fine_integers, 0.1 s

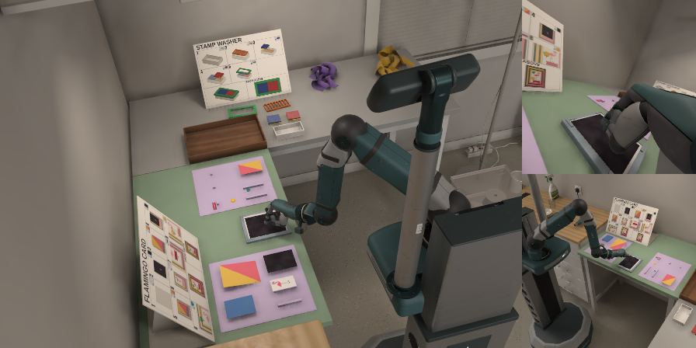R 420 442 52, 19 58 -79, 79 39 47, 0, tips 21 44 81, 17 48 125, 6 44 75. Base. Camera -779 618 1360, 74 -11 -67, -22 -97 -9
41971,44233,5164,-13732,-25166,-9534,0,2108,4393,8061,1714,4806,12458,616,4367,7454,0,0,0

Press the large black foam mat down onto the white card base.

40507,44239,4851,-12284,-27535,-9939,14,2100,4383,8054,1697,4772,12408,615,4346,7417,-4,0,1
